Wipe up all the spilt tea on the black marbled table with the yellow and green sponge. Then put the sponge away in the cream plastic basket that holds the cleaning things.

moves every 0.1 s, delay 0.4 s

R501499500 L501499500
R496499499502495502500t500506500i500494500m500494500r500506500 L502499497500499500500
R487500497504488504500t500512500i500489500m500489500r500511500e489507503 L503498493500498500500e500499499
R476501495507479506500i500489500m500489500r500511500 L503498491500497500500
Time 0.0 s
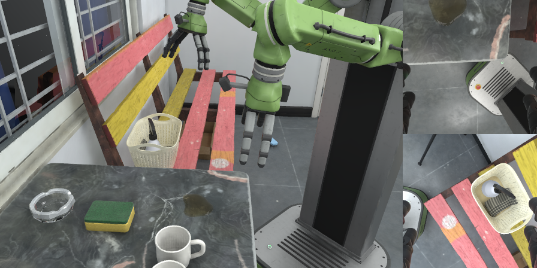C528 R487570512477597488419488558126t518426647i518574647m482574647r482426647e569541498 L527584401491599512515489598126t518574647i518426647m482426647r482574647e606532414

R467501493510470508500t500509499i500489499m500489499r500511499 L504498489500497500500
R463501490511466509500t500506500i500489500m500489500r500511500 L504498487500497500500
R463501487512465509500t500505500i500489500m500489500r500511500 L505498487500497500500
R464500485513465510500t500506500i500495500m500495500r500505500 L505497486500496500500
R464500483514465510500t500507500i500496500m500496500r500504500 L506497485500495500500
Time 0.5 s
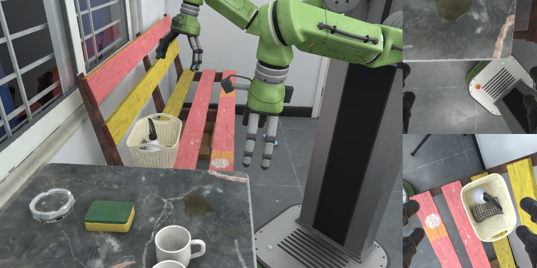C528 R479571510474596490409479535109t518438647i518562647m482562647r482437647e564543499 L528583397490599512511489599126t518574647i518426647m482426647r482574647e606532413

R465501480515465509500t500500501i500494500m500494500r500506500 L507497484500495500500
R467500476515465509500t500511501i500476498m500476498r500524498 L507497484499496500500
R469500474516466509500t500501500i500499500m500499500r500501500 L508497483499495500500
R470500473517466508500t500508499i500494500m500494500r500506500e484495492 L509497482500495500500
R472499472517466508500t500498499i500512500m500512500r500488500 L509497481500495500500
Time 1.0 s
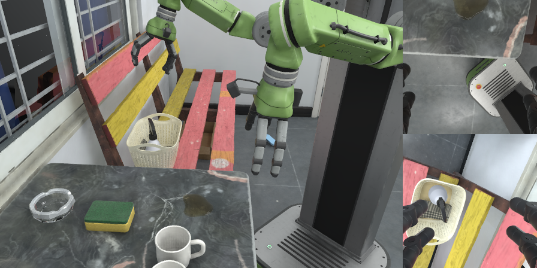C528 R458572503465593493413465465088t518447647i518551647m482551647r482449647e552543500 L530582389490599512504489599126t518574647i518426647m482426647r482574647e607532411

R474499469517466508500 L509497481500494500500
R476501467518467507500 L510497481500494500500
R478500466519467507500 L511497481500494500500
R481499464520467507500 L512497481500494500500
R483499462520468506500 L512496481500494500500
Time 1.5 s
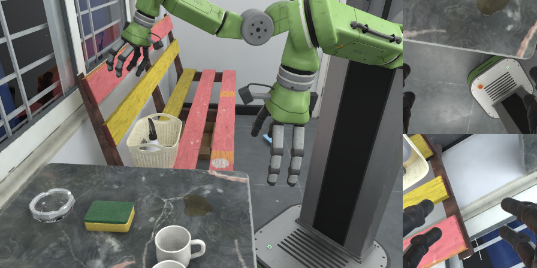C528 R440572488456590496460477412076t518452647i518544647m482544647r482456647e541541496 L534581379488599510494489599126t518574647i518426647m482426647r482574647e608530409

R485499461520468505500 L513496481499494500500
R488500460521468505500 L514497480499494500500
R491500459522468505500 L514497481500494500500
R493499458522468505500 L514496482500494500500
R496500457522468505500 L514496482500494500500
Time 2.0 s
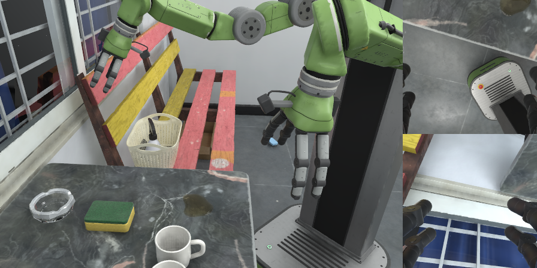C528 R427573469449586499521512403083t518450647i518549646m482549646r482451646e532539489 L539579368487599509483489598126t518574647i518426647m482426647r482574647e610530406

R500500457523469504500 L514497482500494500500
R503500456523470503500 L515497483500495499500
R504500456523470503500 L515496484499495499500
R507500457523470503500 L514496485499494500500
R512500458524471503500e502486478 L514497486500494500500e501513493
